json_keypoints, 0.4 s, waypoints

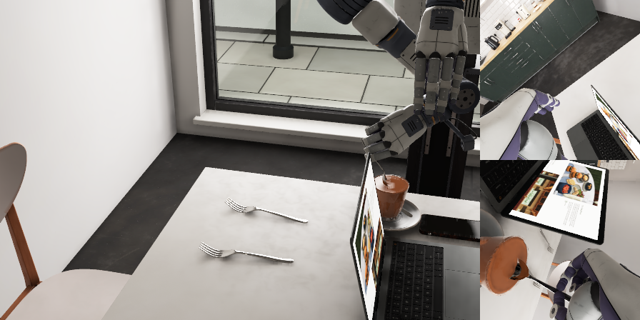R 410 -152 151, -20 -77 -60, 97 -26 0, 0, tips 17 36 107, 19 51 108, 7 43 68, -10 41 61, -22 40 56. L 623 -46 394, 0 0 -100, -100 0 0, 96, tips 15 12 123, 21 -106 124, 4 -106 125, -13 -107 122, -28 -104 102. Camera 1664 -33 843, -83 -27 -49, -29 96 -3
{"right": {"points": [434.7, -60.0, 223.2, 400.6, -149.9, 150.7, 420.0, -155.1, 150.8], "thumb": [17.3, 35.8, 106.5], "index": [19.2, 51.3, 107.6], "middle": [6.7, 43.4, 68.2], "ring": [-9.6, 41.2, 61.2], "little": [-21.7, 40.0, 55.6]}, "left": {"points": [623.4, -45.6, 513.6, 565.3, -45.6, 393.7, 681.3, -45.5, 393.6], "thumb": [15.0, 12.0, 123.1], "index": [21.1, -105.6, 124.2], "middle": [4.0, -106.2, 125.3], "ring": [-12.6, -106.9, 121.5], "little": [-28.1, -104.4, 102.2]}}

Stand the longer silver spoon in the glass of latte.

{"right": {"points": [435.2, -56.2, 206.8, 401.1, -146.1, 134.2, 420.5, -151.3, 134.3], "thumb": [17.8, 40.2, 104.2], "index": [19.4, 48.8, 106.6], "middle": [6.6, 43.6, 67.7], "little": [-21.5, 40.0, 55.7]}, "left": {"points": [623.3, -45.6, 513.6, 565.2, -45.7, 393.7, 681.2, -45.5, 393.5]}}
